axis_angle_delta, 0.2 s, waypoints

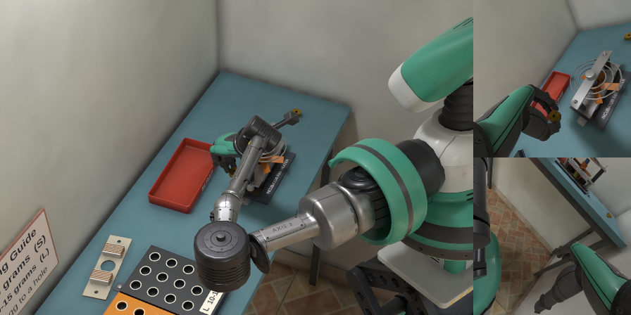R 262 -200 693, 0 0 -100, 70 71 0, 96, tips 15 -12 123, 21 106 124, 4 106 125, -12 107 122, -28 104 102. L 422 261 920, 0 1 -100, -100 -8 0, 18, tips 14 -29 124, 24 -61 125, 6 -62 125, -10 -43 56, -22 -42 51. Base. Camera -554 938 2123, 59 -41 -70, -57 -82 0

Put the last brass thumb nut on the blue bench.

right position: -0.1 -0.1 -0.1; rotation: -0.04 -0.24 -0.97 0.7; thumb: 0.0 0.0 0.0; middle: 0.0 0.0 0.0; ring: 0.0 0.0 0.0; little: 0.0 0.0 0.0
left position: -2.7 3.1 -4.0; rotation: -0.01 -0.01 -1.00 15.9; gripper: 0.4; thumb: 0.2 -1.6 -0.5; index: -0.2 0.8 -0.3; middle: 0.0 0.9 -0.4; ring: 0.0 0.1 0.0; little: 0.0 0.0 0.0
base: 0.0 0.0 0.0
